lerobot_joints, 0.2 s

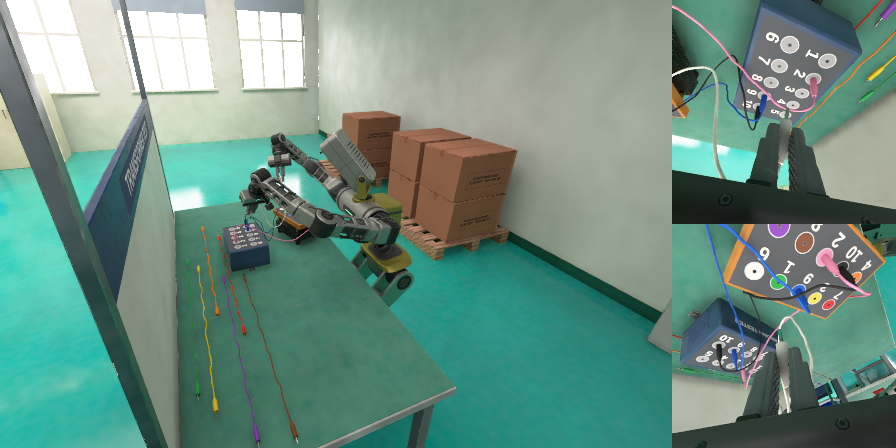R joints 151 84 -108 97 135 -107 -27, 321 -353 286, 15 56 -82, -88 45 15, 10. L joints 107 5 -72 57 104 -84 -22, 527 -81 266, 15 -53 -84, 98 20 6, 10. Torso joints 270. Base. Camera 734 1214 858, -37 -81 -46, -91 41 2
{"right_j1.pos": 150.6, "right_j2.pos": 83.9, "right_j3.pos": -107.6, "right_j4.pos": 97.5, "right_j5.pos": 134.5, "right_j6.pos": -107.5, "right_j7.pos": -26.6, "right_grip.pos": 9, "left_j1.pos": 107.1, "left_j2.pos": 5.3, "left_j3.pos": -71.7, "left_j4.pos": 57.3, "left_j5.pos": 104.3, "left_j6.pos": -83.7, "left_j7.pos": -22.2, "left_grip.pos": 9, "t1.pos": 269.9, "forward.pos": 0.0, "left.pos": 0.0, "turn_left.pos": 0.0}

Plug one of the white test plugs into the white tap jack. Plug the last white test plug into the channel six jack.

{"right_j1.pos": 148.2, "right_j2.pos": 95.7, "right_j3.pos": -106.7, "right_j4.pos": 109.3, "right_j5.pos": 126.6, "right_j6.pos": -100.2, "right_j7.pos": -29.8, "right_grip.pos": 0, "left_j1.pos": 99.6, "left_j2.pos": 7.9, "left_j3.pos": -72.3, "left_j4.pos": 63.1, "left_j5.pos": 102.2, "left_j6.pos": -79.4, "left_j7.pos": -21.8, "left_grip.pos": 0, "t1.pos": 270.1, "forward.pos": 0.0, "left.pos": 0.0, "turn_left.pos": 0.0}
